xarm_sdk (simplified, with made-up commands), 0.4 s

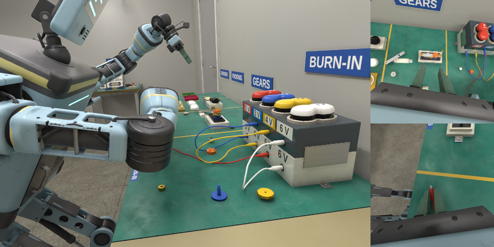R 380 136 39, -19 51 -84, 94 34 0, 11. L 569 353 316, 53 -9 -84, -16 -99 0, 31. Base. Camera 448 -706 333, 7 96 -29, 99 -10 -8
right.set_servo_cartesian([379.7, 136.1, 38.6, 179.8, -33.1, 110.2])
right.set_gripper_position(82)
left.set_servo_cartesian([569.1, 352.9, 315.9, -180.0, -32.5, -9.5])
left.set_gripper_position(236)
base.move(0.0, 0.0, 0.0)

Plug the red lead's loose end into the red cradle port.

right.set_servo_cartesian([402.3, 149.3, 65.8, 179.7, -34.7, 97.1])
right.set_gripper_position(0)
left.set_servo_cartesian([569.1, 353.0, 315.8, -180.0, -32.5, -9.5])
